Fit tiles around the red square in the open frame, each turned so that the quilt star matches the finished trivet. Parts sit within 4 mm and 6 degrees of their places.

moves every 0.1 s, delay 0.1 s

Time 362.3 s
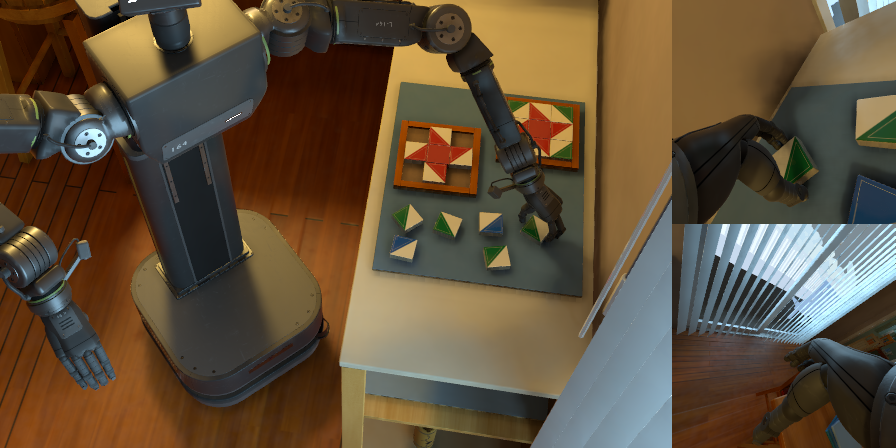C559 R402822387500600500558500419081t513490603i518589604m503590605r489590602l476588586e331760452 L603912498500600501421499561052t513494605i520430605m505428605r491466555l482467550e546820555

Lt500501500m501500500
Lt500495500i499502500m500501500r500500499
Lt501491499i499505500m499504499r500500497l501500498
hold
Lt501491499i500506500m500505499
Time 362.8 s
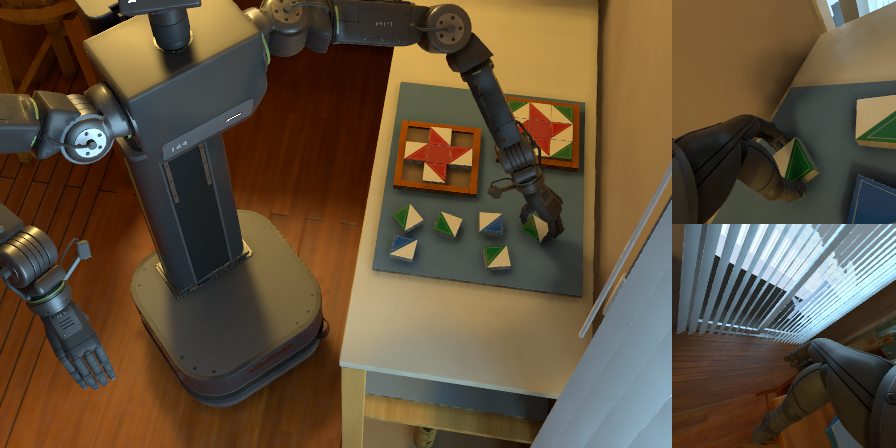C559 R402822387500600500558500419081t513490603i518589604m503590605r489590602l476588586e331760452 L603912498500600501421499561047t513491605i520432605m505432605r491466554l482467549e546820555

Lt500491499m500505499r500500498l501500498
L499497500r500500498
L499495500r500500498l500500498
L499489500
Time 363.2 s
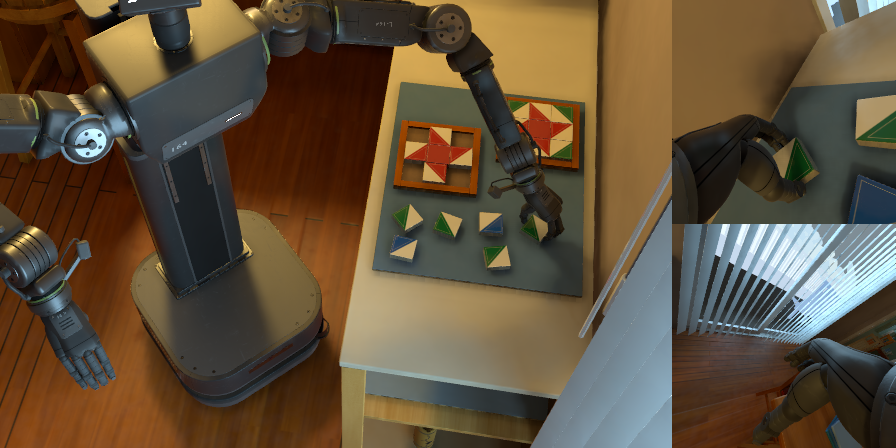C559 R402822387500600500558500419081t513490603i518589604m503590605r489590602l476588586e331760452 L603912498500600501421499561046t513491604i520433606m505432605r491466552l483467547e546820555

L499483501r500500498l500500498
L494476506500503500500
L487472512500506500500
L477474522500511500500r500499498l500499498
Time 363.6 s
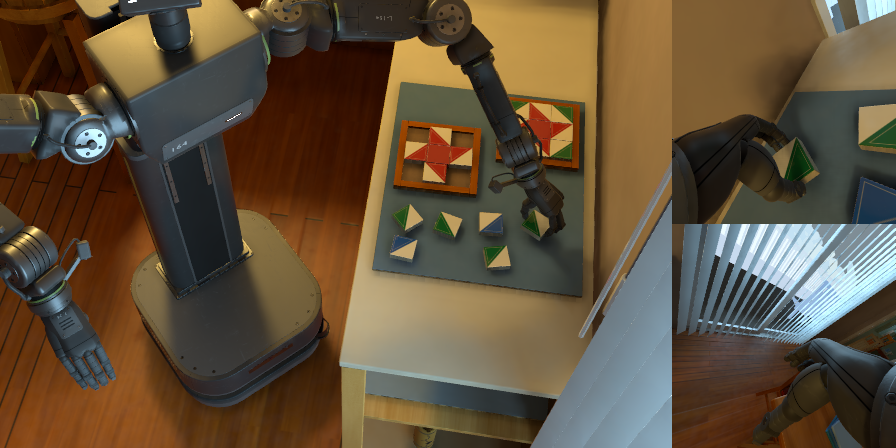C559 R402822387500600500558500419081t513490603i518589604m503590605r489590602l476588586e331760452 L602906499500600501422499562046t513491604i520433606m505432605r492467550l482467545e546817558

L468480531500515500500
L458489540499519500500
L451495547499522500500
L447498551500524500500
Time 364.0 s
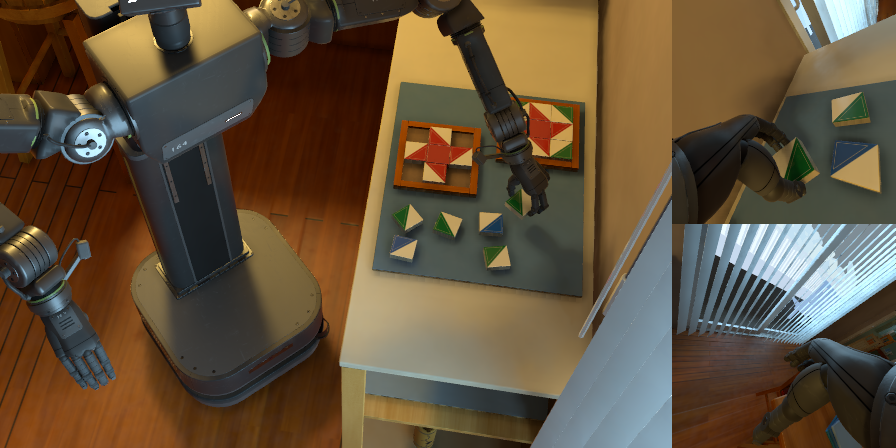C559 R402822387500600500558500419081t513490603i518589604m503590605r489590602l476588586e331760452 L592900509500600501434500575046t512491604i520433606m505432605r492466548l482466543e542812572

L446499552500525500500r500499499l500499500
L446499552500526500500e464493550
L446499553500526501500e459497549
L445499552500526501500e454503548
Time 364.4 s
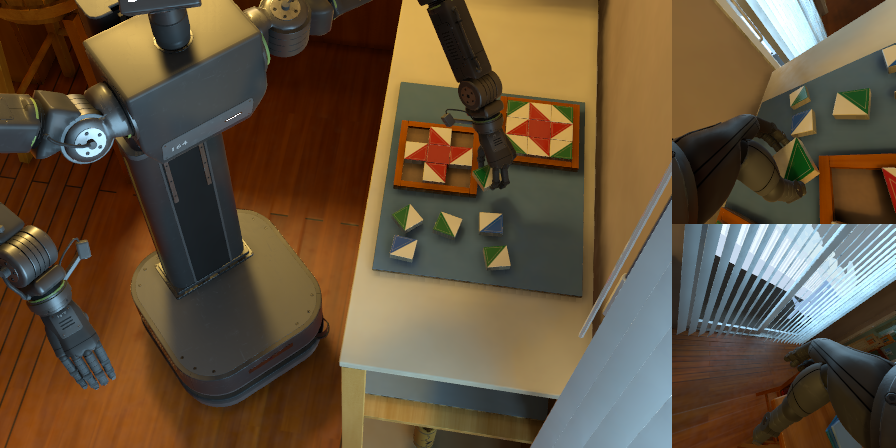C559 R402822387500600500558500419081t513490603i518589604m503590605r489590602l476588586e332760452 L576900527501600501457499590046t512491604i520433606m505432605r492465547l482465543e533809590

L445499551499526501500e450509545
L444500550499526501500e447512541
L445502550499525501500t501490499r500499500
L448504548500524501500
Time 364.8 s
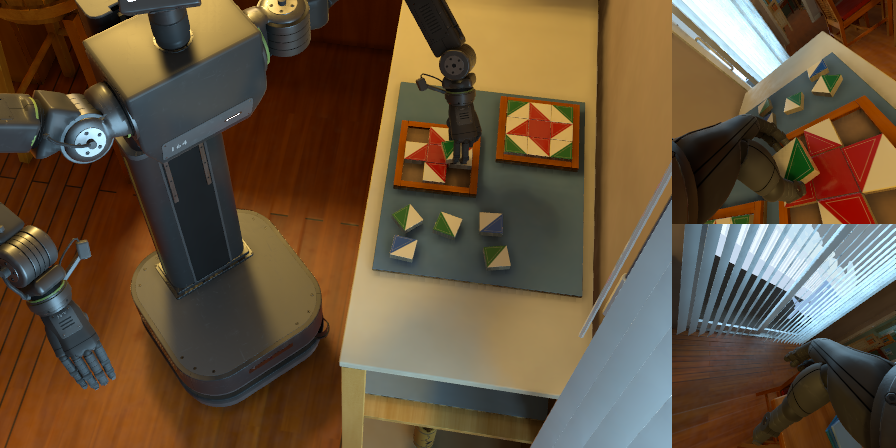C559 R402822387500600500558500419081t513490603i518589604m503590605r489590602l476588586e332760452 L558900544501600501485499599046t512491604i520433606m505432605r492465547l482465543e517810606

L454505544500522501500
L464506535500518501500
L474506526500513501500
L484504516
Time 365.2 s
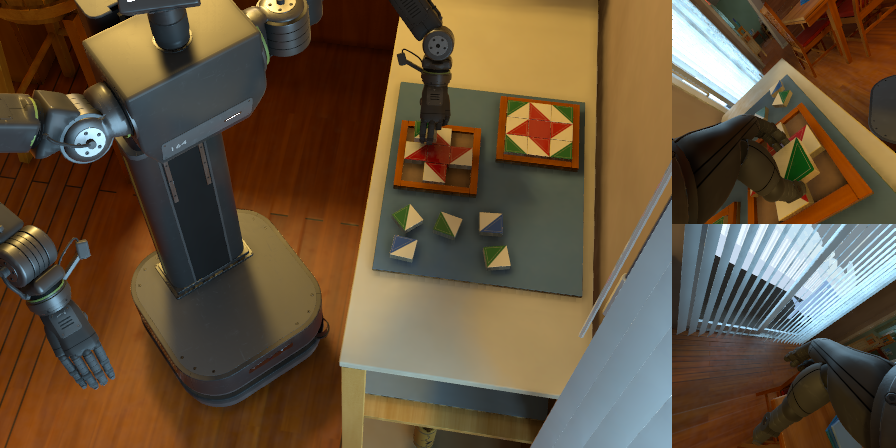C559 R402822387500600500558500419081t513490603i518589604m503590605r489590602l476588586e332760452 L544902558500600500509500600046t513491604i520433606m505432605r492464547l482465543e502813614

L492502508
L496501503500501500500
L498500501
hold
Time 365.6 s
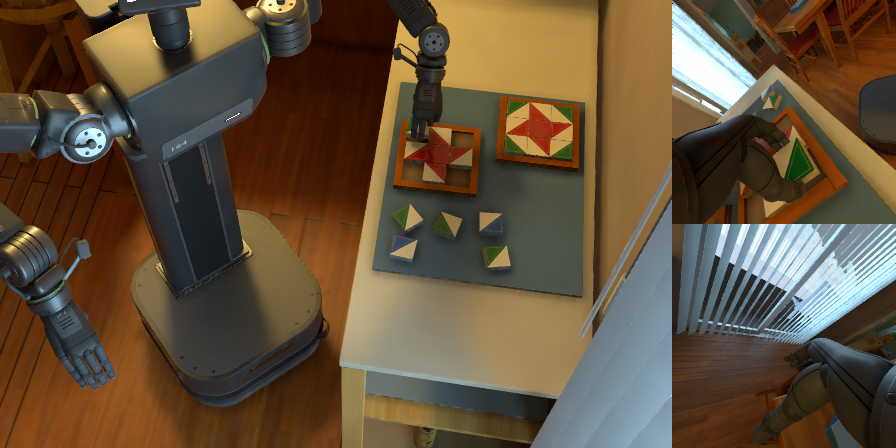C559 R402822387500600500558500419081t513490603i518589604m503590605r489590602l476588586e332760452 L541903561500600500513500599046t513491604i520433606m505432605r492464547l482465543e499814616

hold
hold
L500505501500500504500
L501510502500500506500
L501512502500500507500
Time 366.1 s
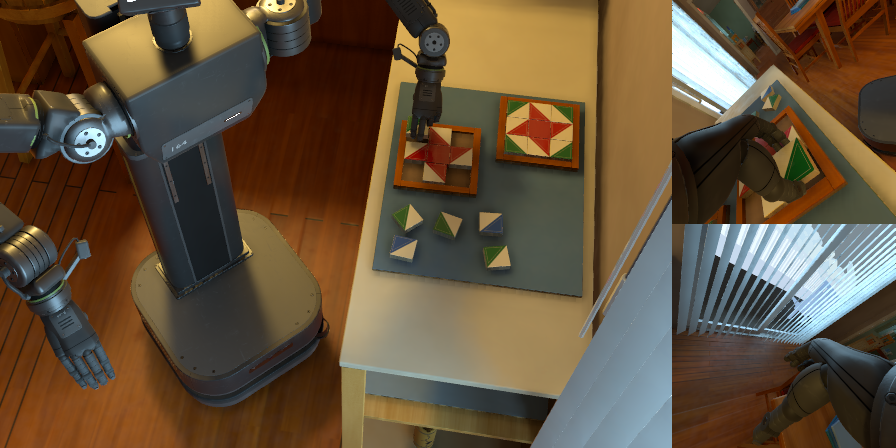C559 R402822387500600500558500419081t513490603i518589604m503590605r489590602l476588586e332760452 L541903561498600500513500599046t513491604i520433606m505432605r492464547l482465543e499814616

L502511501501500505500
L502508498
L502505496500500501500
L501502497498500498500
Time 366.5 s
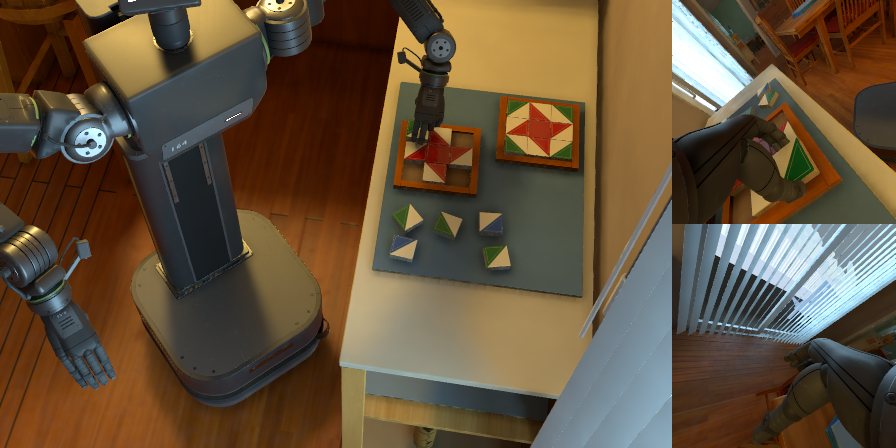C559 R402822387500600500558500419081t513490603i518589604m503590605r489590602l476588586e332760452 L541907561492600501513500599046t513491604i520433606m505432605r492464547l482465543e503816614

L500502500495500497500
L499503503491499498500
L499504504488500500500
L500503503490500500500
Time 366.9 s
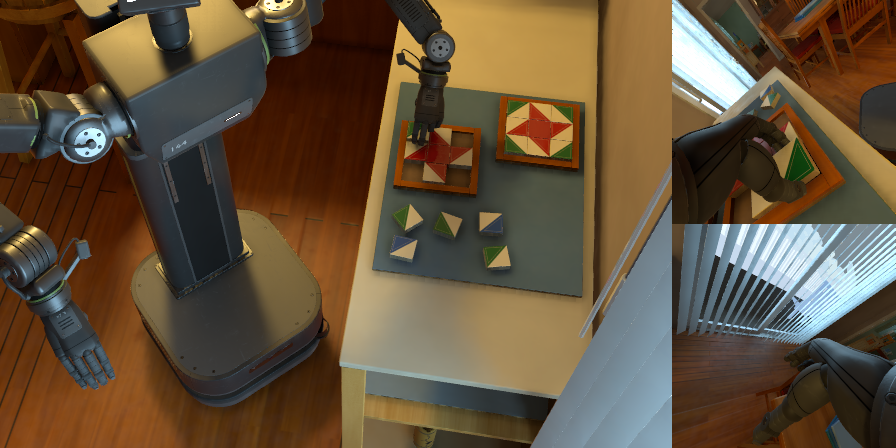C559 R402822387500600500558500419081t513490603i518589604m503590605r489590602l476588586e332760452 L542908561494600494513507599046t513491604i520433606m505432605r492464547l482465543e501819614

hold
hold
hold
hold
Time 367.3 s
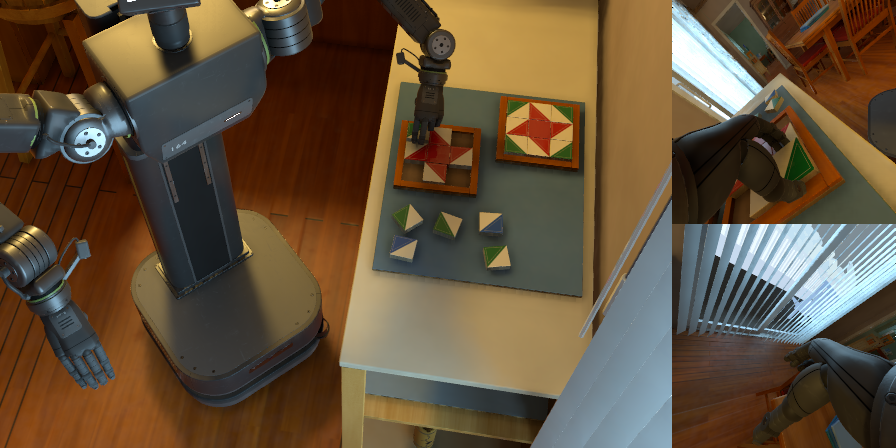C559 R402822387500600500558500419081t513490603i518589604m503590605r489590602l476588586e332760452 L542908561494599487513514598046t513491604i520433606m505432605r492464547l482465543e498823614

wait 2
Lt500495500i500503500m500502500
L500499500t500501500i500501500m500501500
L500498500i500499500m500499500
L500496500t500502500i500498500m500498500
L500492500t500502500i500497500m500497500
L499488499t500503500i500497500m500497500
L498486492500503500500t500507500i500491500m500492500r500500501l501502502
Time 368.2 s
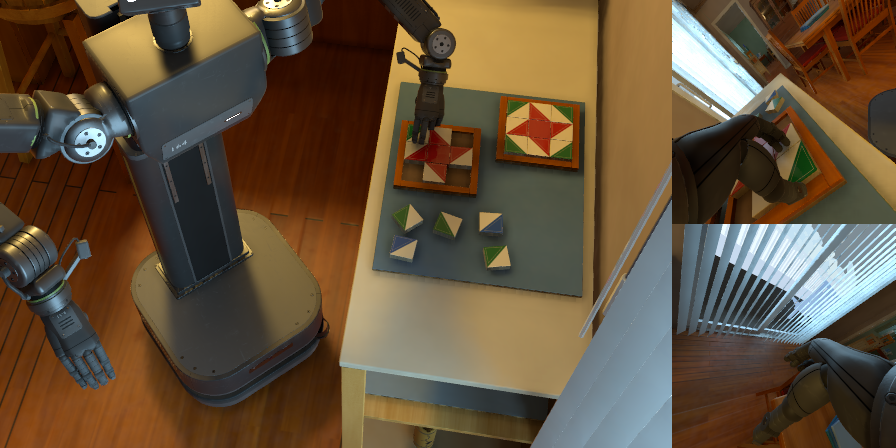C559 R402822387500600500558500419081t513490603i518589604m503590605r489590602l476588586e332760452 L542907561494599487513513598050t513493604i520431606m505430605r492464547l482465543e498822615

L496487483501507499500m500492500r500502505l501502503
L495490467502514498500r500501504l500502505
L493493453502521496500
L491496438503528496500r500502503l500500503
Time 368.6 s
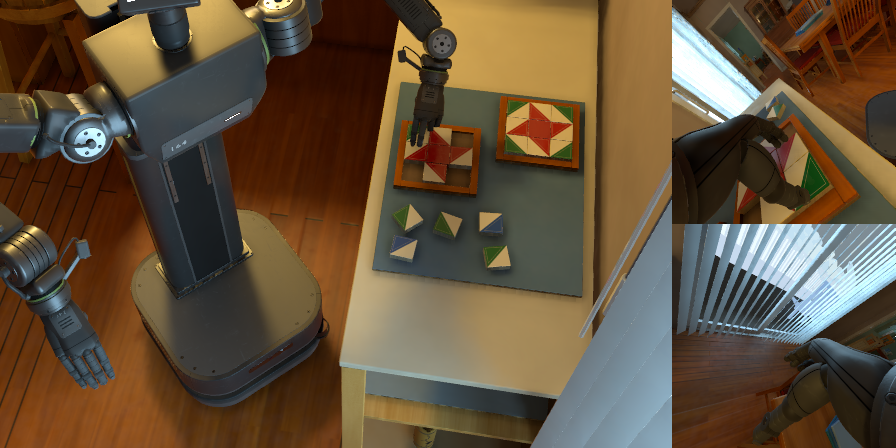C559 R402822387500600500558500419081t513490603i518589604m503590605r489590602l476588586e332760452 L541903556494599489519512597065t513499604i520422606m505422605r492466551l482467546e500820614

L489498428503532495500r500502503l500500502e570482459
L488500423504534496500r500501503e583474440
L487502422504535496500e583474424
L487506426505533497500r500499501l501500501e571482415
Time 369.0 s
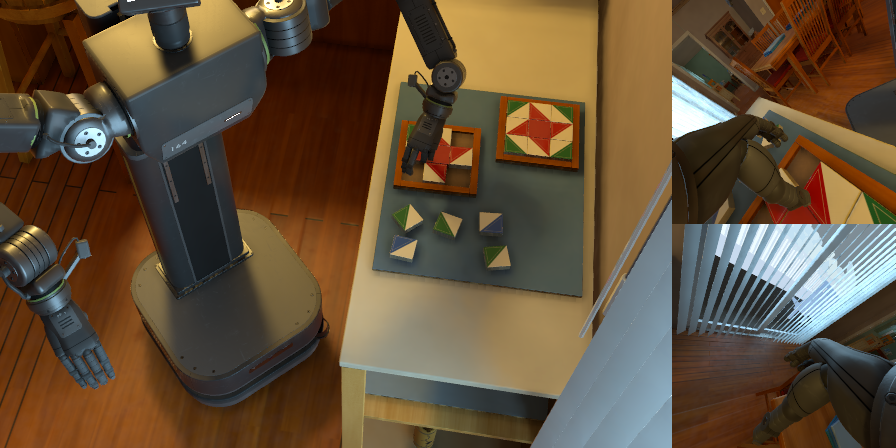C559 R402822387500600500558500419081t513490603i518589604m503590605r489590602l476588586e332760452 L538902534497600494551507586066t513500604i520422606m505421605r492467554l482467549e521815602

Re500502499 L488508433504530497500e554495419
L490509447503524498500e535505435
L490509461501517499500e520511454
L493506477500510500500e510510473
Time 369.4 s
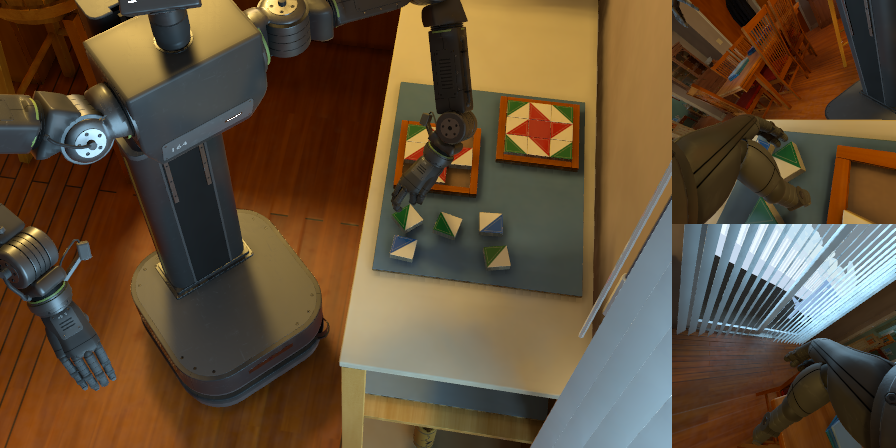C559 R402822387500600500558500419081t513490603i518589604m503590605r489590602l476588586e332760452 L535905512499600501578500562066t513500604i520422606m505421605r492466555l482467550e541811576

L497503489e504505488
Le501503496
hold
hold
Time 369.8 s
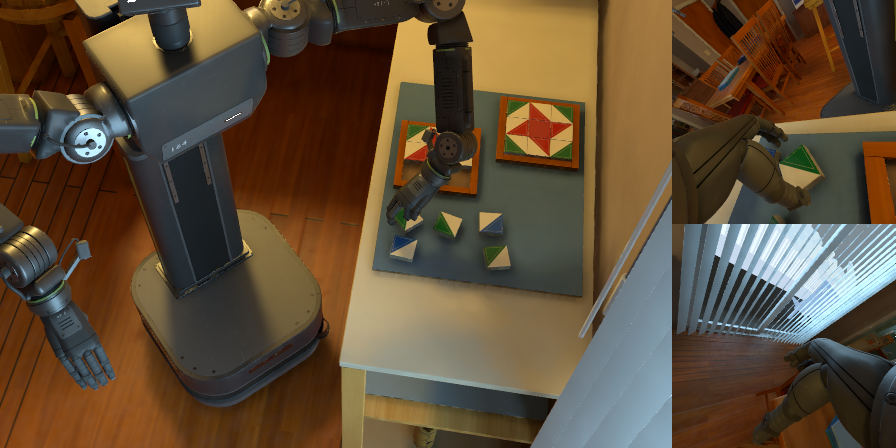C559 R402822387500600500558500419081t513490603i518589604m503590605r489590602l476588586e331760452 L533907506499600501583500555066t513500604i520422606m505421605r492466555l482467550e543813569

hold
hold
L500507500500500499500
L502513500
L502516500
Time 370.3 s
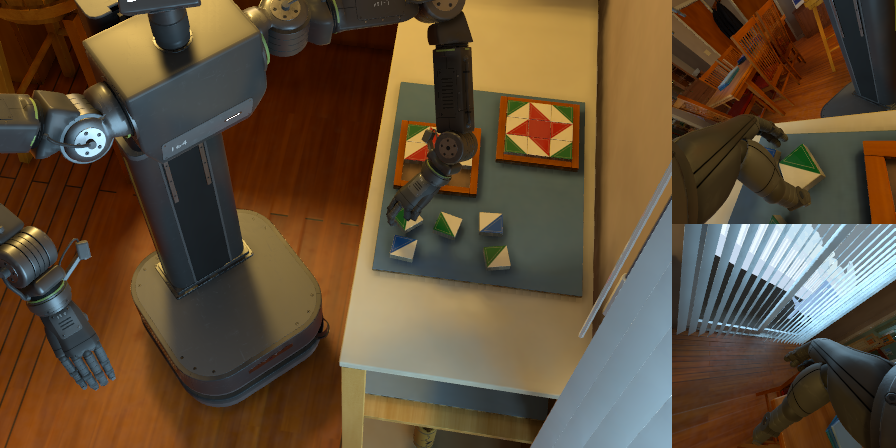C559 R402822387500600500558500419081t513490603i518589604m503590605r489590602l476588586e331760452 L533907506499600501583500555066t513500604i520422606m505421605r492466555l482467550e543814569

L502513500500500499500
L500508500
hold
hold
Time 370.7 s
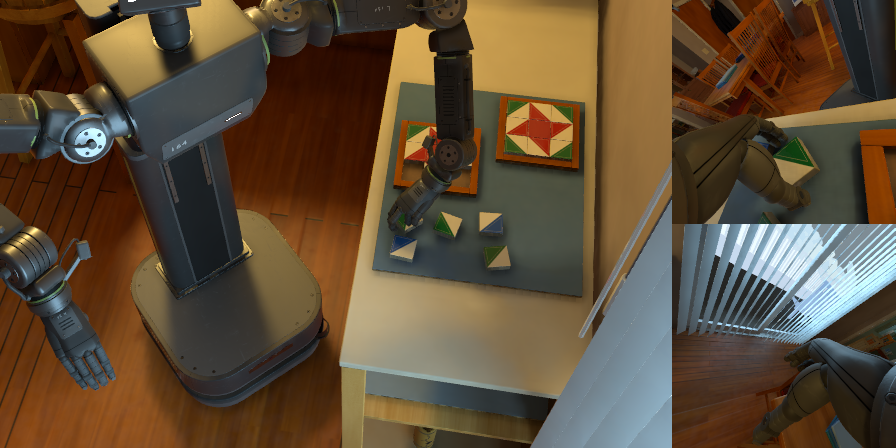C559 R402822387500600500558500419081t513490603i518589604m503590605r489590602l476588586e331760452 L534912505500600501583500555066t513500604i520422606m505421605r492466555l482467550e544816566

hold
hold
Lt500493500i499503499m500506500
Lt500487500i499509499m500511500
Lt500486500i500510499m500512500
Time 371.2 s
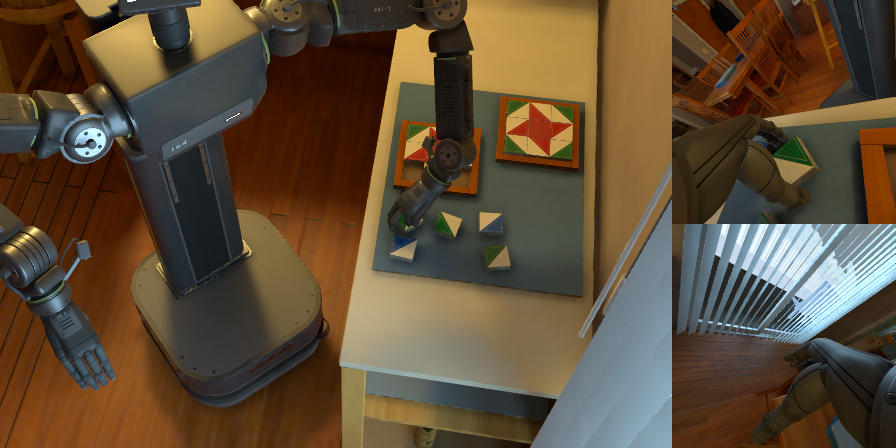C559 R402822387500600500558500419081t513490603i518589604m503590605r489590602l476588586e331760452 L534912505500600501583499555061t513497604i520424605m505424605r492466555l482467550e544816566

Lt500498500i500508500m500507500
Lt500496500i500502500m500501499l500500499
Lt500491499i500502500m500503499r500500498l500500498
Lt500489499i500501500m500502499
Lt500489499i500503500m500504499r500500497l501500498
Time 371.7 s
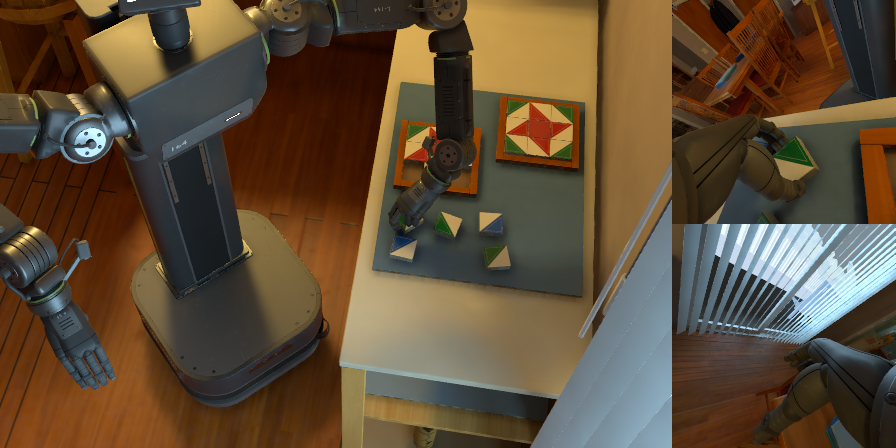C559 R402822387500600500558500419081t513490603i518589604m503590605r489590602l476588586e331760452 L534912505500600501583499555047t513490604i520430605m505431605r492466554l482467549e544816566

L499499501i499505500m500506499l501500498
L499497501r500500498
L499493501r500500498l500500498
L499487501
L499480503499498500500i500505500r500500498l500500498
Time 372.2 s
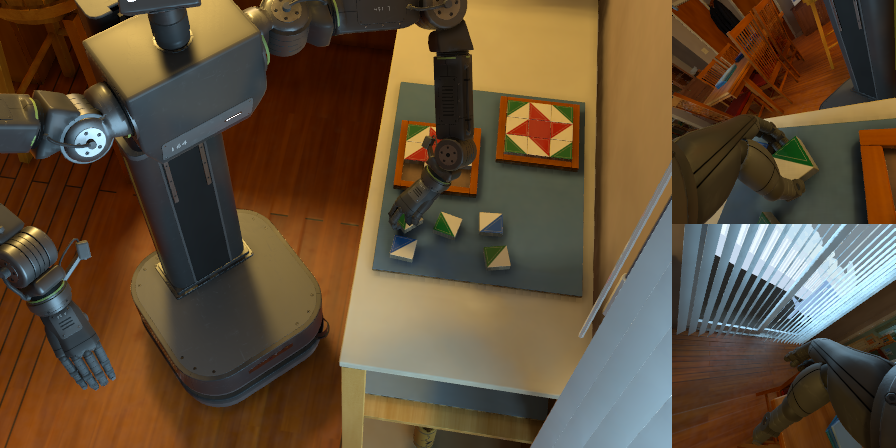C559 R402822387500600500558500419081t513490603i518589604m503590605r489590602l476588586e331760452 L534911505500600501583499555046t513489604i519431605m505431605r492466551l483467547e544815567

L500473506499495500500
L501472513500489500500t501491500r500500498l500499498
L502477521500483500500
L503485530500476500500
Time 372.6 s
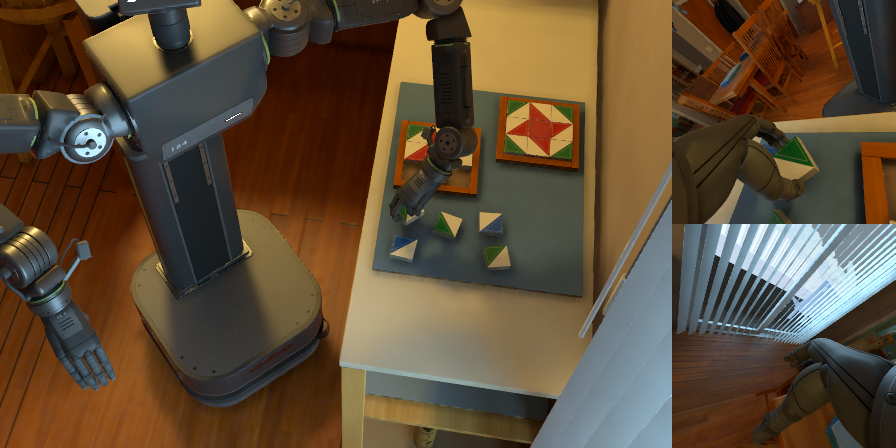C559 R402822387500600500558500419081t513490603i518589604m503590605r489590602l476588586e331760452 L534904507500600500581499559046t513489604i520431605m505431605r492467549l482467545e542812573

L504492536500471500500t501490499m500505500r499499499l500499499
L505497540500467500500
L505499542500466500500e465492545
L505502542500466500500
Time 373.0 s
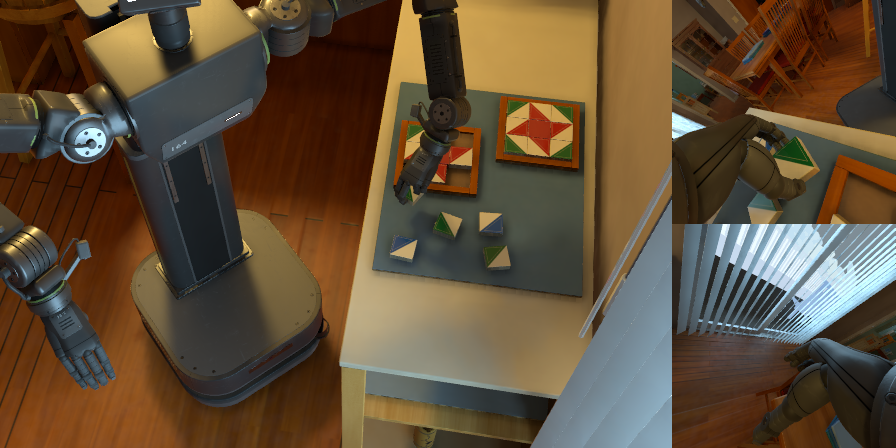C559 R402822387500600500558500419081t513490603i518589604m503590605r489590602l476588586e331760452 L536900518501600501559499581046t513489605i520431605m506431605r492466548l482466543e534809588

L505503539499468500500r500499499
L504505533500473500500
L503505525500480500500
L501505516500487500500
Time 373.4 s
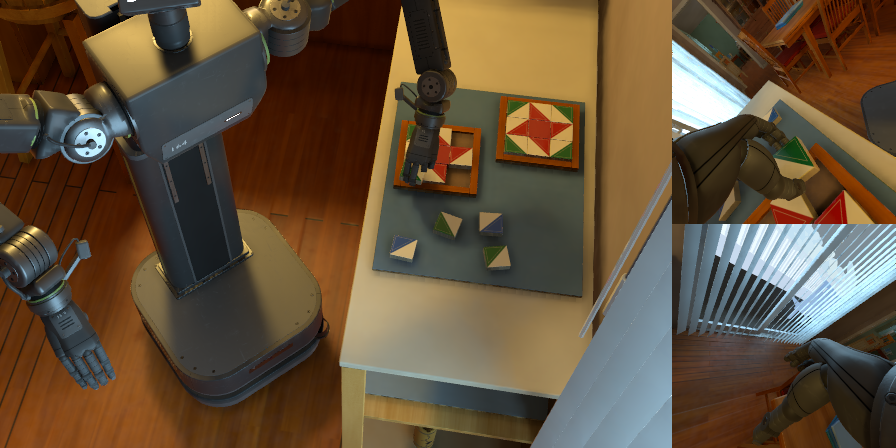C559 R402822387500600500558500419081t513490603i518589604m503590605r489590602l476588586e331760452 L537901530500600500526500597046t513489605i520431605m506431606r491465547l482465543e524806601

L501503509
L500501504500497500500
hold
hold
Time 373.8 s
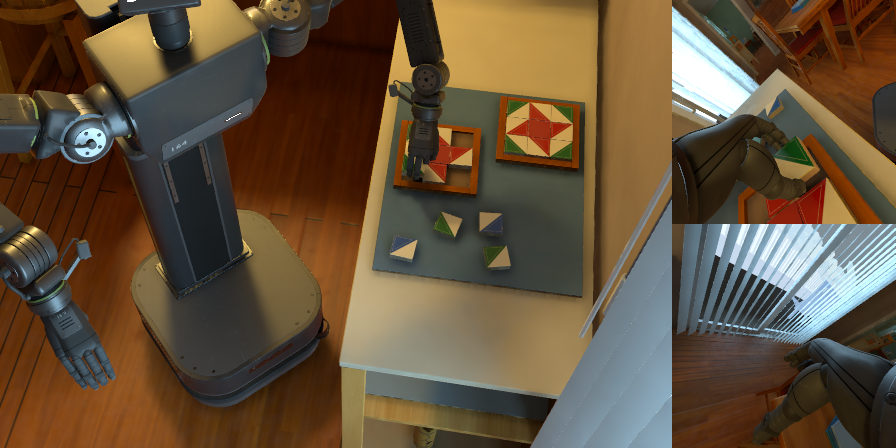C559 R402822387500600500558500419081t513490603i518589604m503590605r489590602l476588586e331760452 L538903535500600500514500599046t513489605i520431605m506431606r492465547l482465543e521806603

hold
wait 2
L499504502501500503500
L498509503501501506500
L499512502501501508500
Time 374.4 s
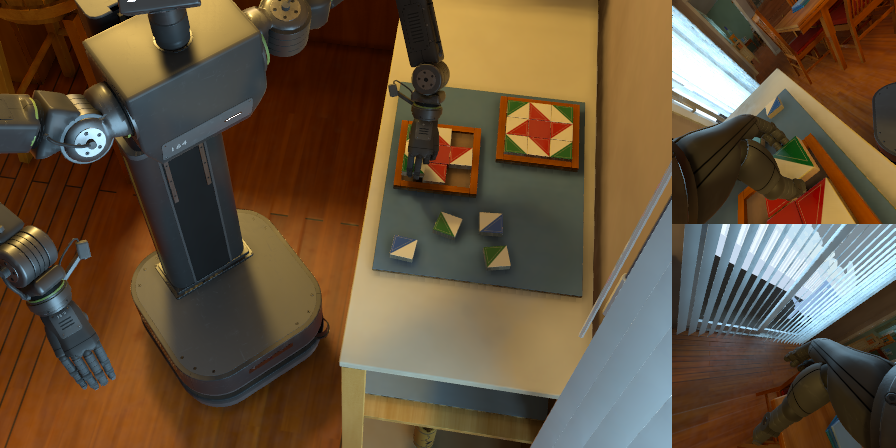C559 R402822387500600500558500419081t513490603i518589604m503590605r489590602l476588586e331760452 L538903535500600501514499599046t513489605i520431605m506431606r492465547l482465543e521806603

L500511501501501508500
L503508501501500506500
L505504501
L505501501
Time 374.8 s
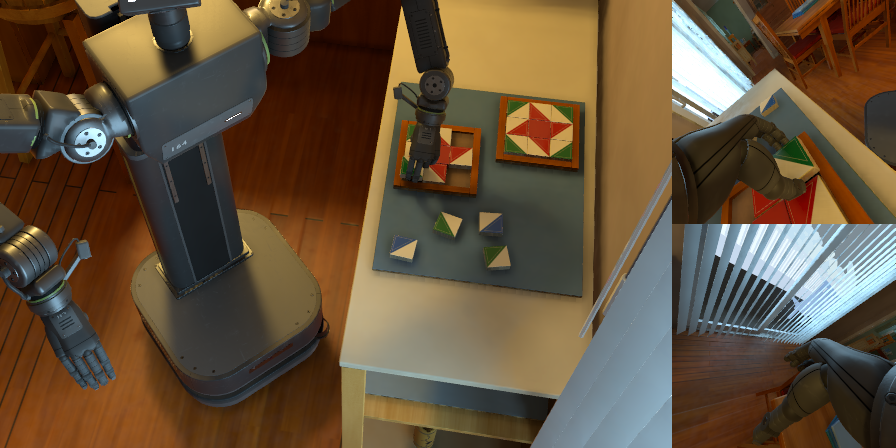C559 R402822387500600500558500419081t513490603i518589604m503590605r489590602l476588586e331760452 L538907535491600502515499599046t513489605i520431605m506431606r492465547l482465543e524808600

L504500501500500499500
L501502501501500494500
L498503501503500489500
L496503500508500489500
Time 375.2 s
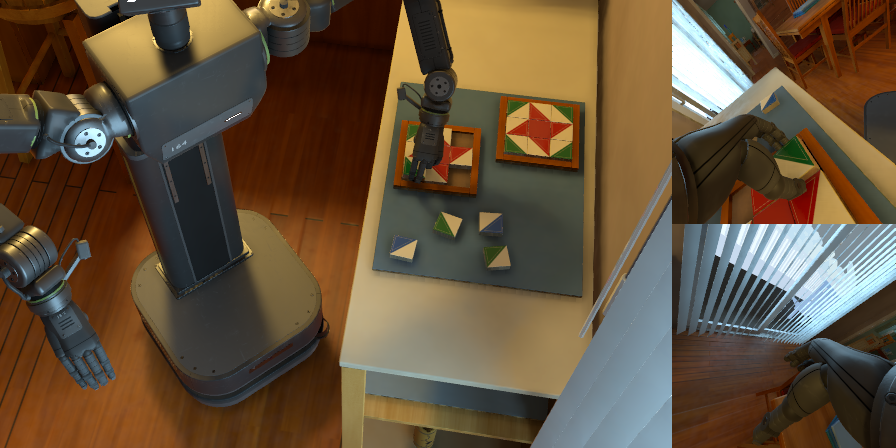C559 R402822387500600500558500419081t513490603i518589604m503590605r489590602l476588586e331760452 L539907535491600503515499599046t514489605i520431605m506431606r492465547l482465543e525809600

L497504498510501492500
L498503497508501496500
hold
hold
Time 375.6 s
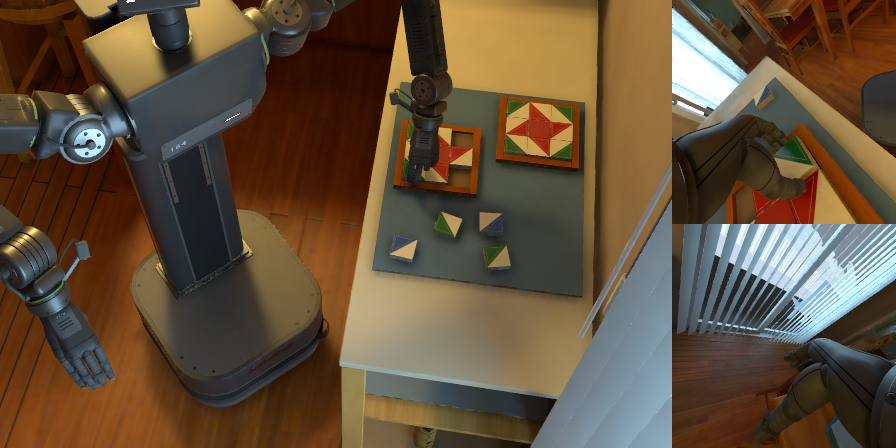C559 R402822387500600500558500419081t513490603i518589604m503590605r489590602l476588586e331760452 L539908535502599512515488598046t514489605i520430605m506430606r492465547l482465543e527805597

hold
hold
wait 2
Lt500495500i500502500m500502500
L499500501t500499500i500499500m500499500
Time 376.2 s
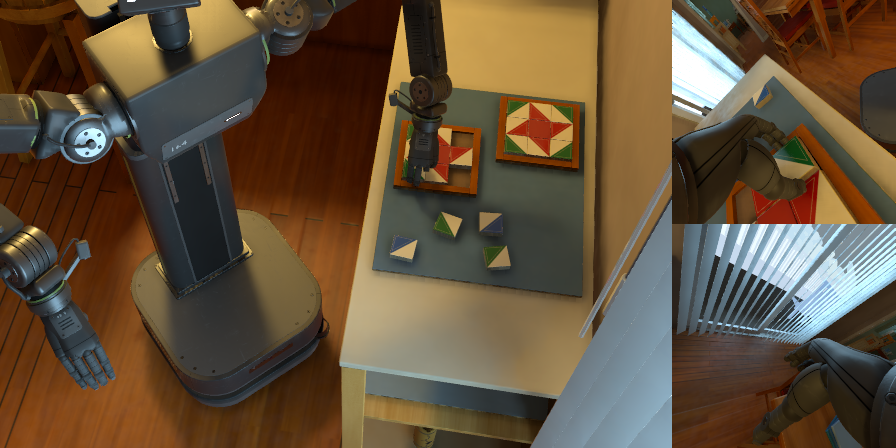C559 R402822387500600500558500419081t513490603i518589604m503590605r489590602l476588586e331760452 L539908535502599513515487598046t514489605i520431605m506431605r492465547l482465543e528805596

L499498501t500501500
L500496500t500501500i500498500m500498500
L500492500t500502500i500498500m500498500
L500488499t500504500i500496500m500496500r500500501l500500501
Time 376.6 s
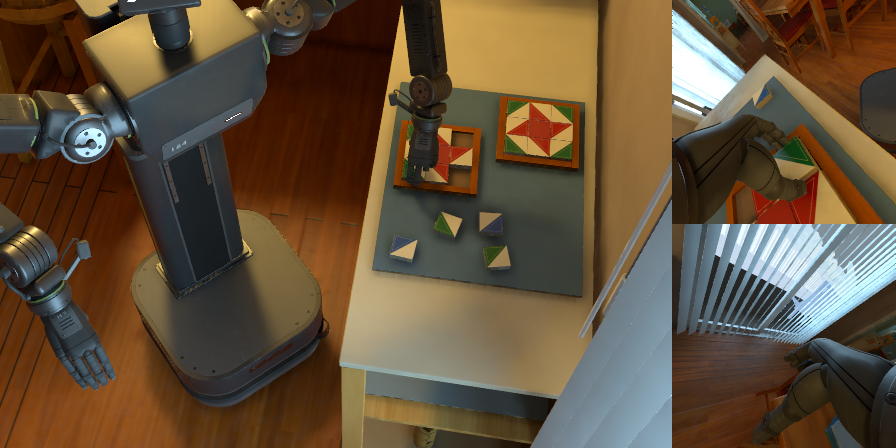C559 R402822387500600500558500419081t513490603i518589604m503590605r489590602l476588586e331760452 L539908535502599513515487598049t514491605i520429605m506430605r492465547l482465543e528805597

L502486495500501500500t500509500i500492500m500492500r500501503l500500502
L506486487499503501500t499508500l500501503
L512489474497506501500i500496500r500501505l500502505
L519493462496508502500l500501504
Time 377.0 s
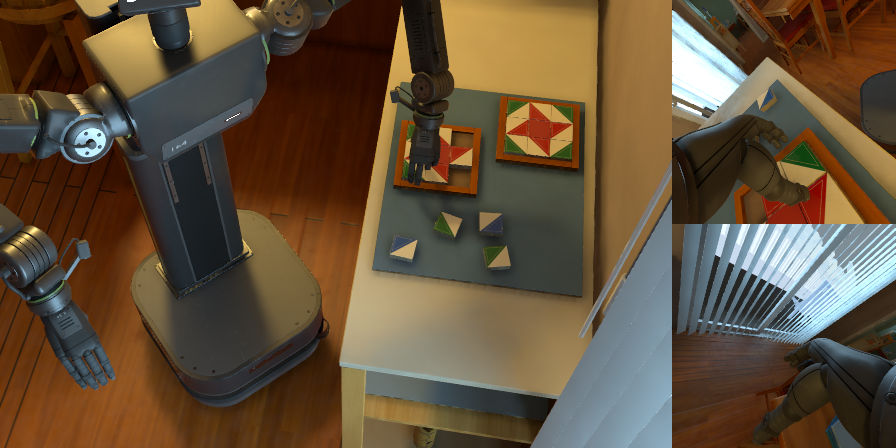C559 R402822387500600500558500419081t513490603i518589604m503590605r489590602l476588586e331760452 L539904534502599513516487598063t513498605i520423605m506423605r492466549l482466545e527804598

L525497451494510502500r500500503
L528500444494512502500r500500503
L528504443493513501500r500500502l501500501
L526507446494512500500r500500502
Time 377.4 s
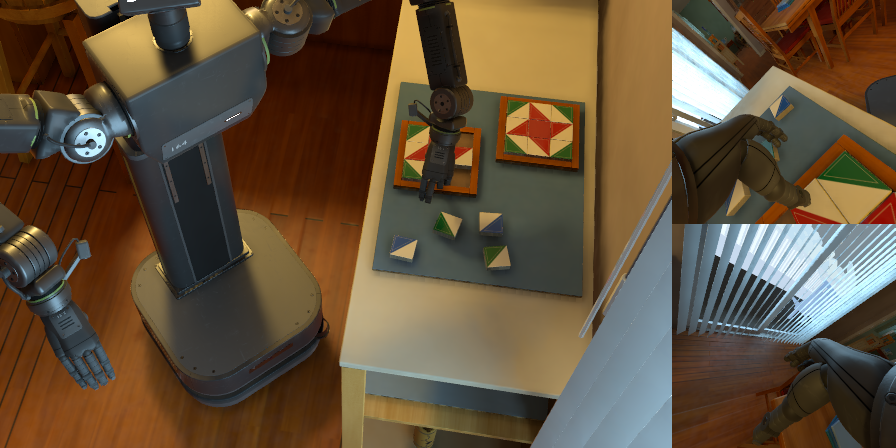C559 R402822387500600500558500419081t513490603i518589604m503590605r489590602l476588586e331760452 L547903519500600508527493596066t513500605i520422605m506421605r492466554l482467549e534809589

L521509458495509500500
L514508470496506500500l500500501
L508505483
L504502492498502499500
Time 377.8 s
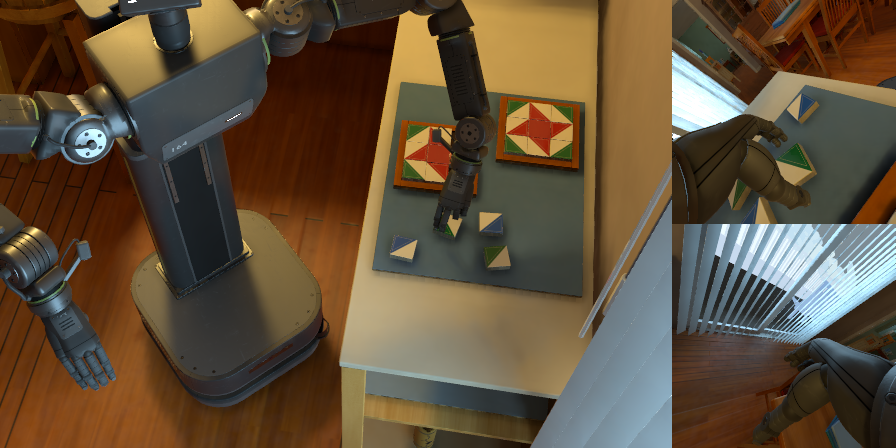C559 R402822387500600500558500419081t513490603i518589604m503590605r489590602l476588586e331760452 L554906503500600502538499593066t513500605i520422605m506421605r492466555l482467549e541814575

hold
L500500500
L499500500500500500500
hold
hold
